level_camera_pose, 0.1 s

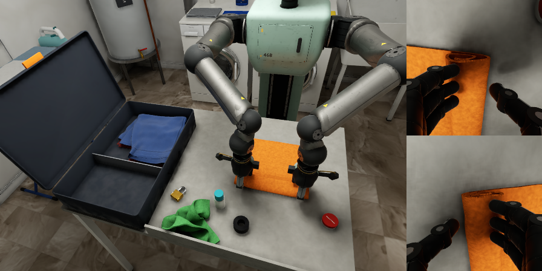R 67 807 573, 4 99 14, 31 -14 94, 38, tips 0 -28 145, 23 27 147, 0 27 146, -23 27 147. L 264 804 513, 5 99 14, -32 15 -94, 37, tips 0 28 145, 23 -27 146, 0 -27 146, -23 -27 147. Base. Camera 853, -7 70 71, 99 10 0
R517702393504599514531486594038t500500500i500500500m500500500r500500500 L566701378505599514468515406037t500500500i500500500m500500500r500500500 B500500500

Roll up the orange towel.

R516704392507597523531476592038t500499500i500501500 L566703377508597523469524408038r500499500
